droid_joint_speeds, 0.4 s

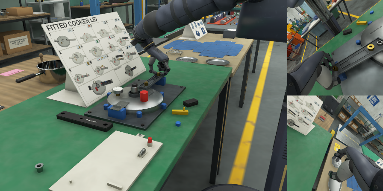R joints 86 102 -79 124 -100 62 -154, 420 -437 311, 0 0 -100, 100 0 0, 40, tips 15 19 124, 24 75 125, 6 74 125, -10 40 66, -21 39 60. L joints 65 1 -83 46 97 -98 -124, 484 2 53, 0 1 -100, 98 18 0, 10, tips 17 -29 107, 17 -65 108, 6 -44 73, -10 -40 65, -22 -40 57. Torso joints 815. Camera -139 1005 457, 53 -75 -39, -82 -58 -1

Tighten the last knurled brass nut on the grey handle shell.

[0.00, 0.00, -0.01, 0.00, 0.00, -0.01, 0.00, 0.58, 0.000, 0.000, 0.000, 0.000, 0.000, 0.000, 0.000, 0.000, 0.000, 0.000, 0.000, 0.000, 0.000, 0.000, 0.000, -0.28, 0.66, 0.29, 0.93, -0.06, 1.04, 1.81, 0.90, 0.000, 0.000, 0.000, 0.000, 0.000, 0.000, 0.000, 0.000, 0.000, 0.000, 0.000, 0.003, 0.000, 0.000, 0.000, 0.002]
